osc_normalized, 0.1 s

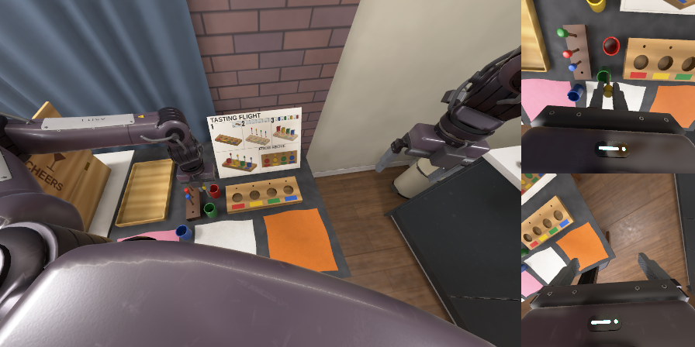R 438 -264 406, 0 0 -100, 0 -100 0, 110. L 374 297 186, -1 1 -100, 36 -93 -1, 15. Base. Camera 123 18 753, 53 14 -84, 25 -97 0

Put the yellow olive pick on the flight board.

[0.000, 0.000, 0.000, 0.000, 0.000, 0.000, -1.00, 0.059, -0.071, 0.001, 0.000, 0.000, 0.000, 0.83, 0.000, 0.000, 0.000]
